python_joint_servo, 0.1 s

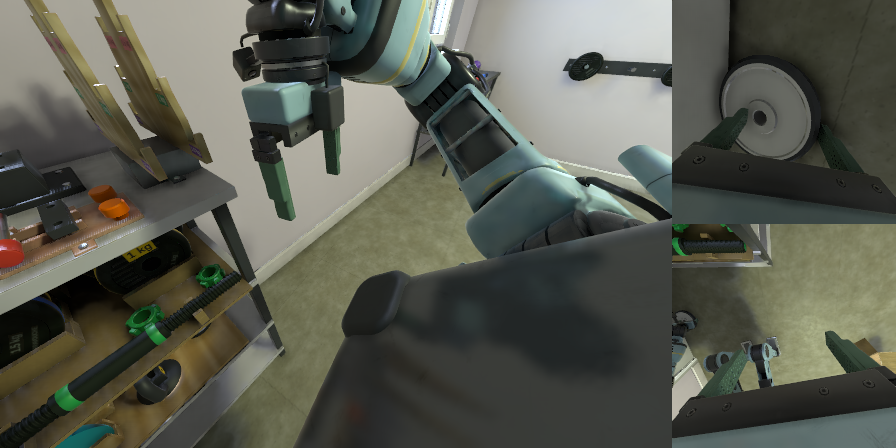R joints 157 64 -71 124 -57 115 -111, 428 -292 748, -7 0 -100, 0 -100 0, 110. L joints 46 33 -36 61 7 -49 -159, 383 459 32, 9 35 -93, -21 -91 -36, 96. Torso joints 21. Base. Head -63 41. Camera 282 -75 907, 34 -67 -66, -89 -45 0
right.servo_j([2.739, 1.108, -1.244, 2.157, -0.992, 2.013, -1.930])
right.gripper.move(0.110)
left.servo_j([0.795, 0.570, -0.623, 1.064, 0.128, -0.847, -2.777])
left.gripper.move(0.096)
torso.move(0.021)
base.move(0.000, 0.000, 0.000)
head.move(-1.101, 0.722)

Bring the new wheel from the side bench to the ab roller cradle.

right.servo_j([2.737, 1.110, -1.245, 2.159, -0.994, 2.011, -1.931])
left.servo_j([0.793, 0.599, -0.647, 1.104, 0.131, -0.873, -2.748])
left.gripper.move(0.095)
torso.move(0.023)
